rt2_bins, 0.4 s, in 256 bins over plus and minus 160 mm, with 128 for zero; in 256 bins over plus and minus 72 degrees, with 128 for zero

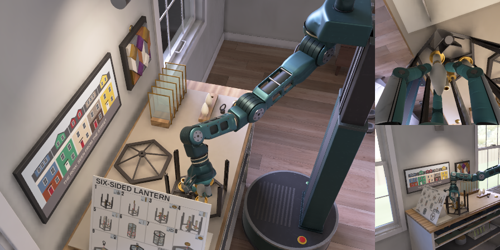R 390 506 973, 2 -5 -100, 69 -73 5, 33, tips 0 -23 153, 23 13 152, -21 12 152. Base. Camera 174 1265 2116, 23 -66 -71, -95 -30 -3

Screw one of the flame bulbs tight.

0 128 128 127 130 126 71 229 128 130 126 120 124 126 132 126 125 128 128 128
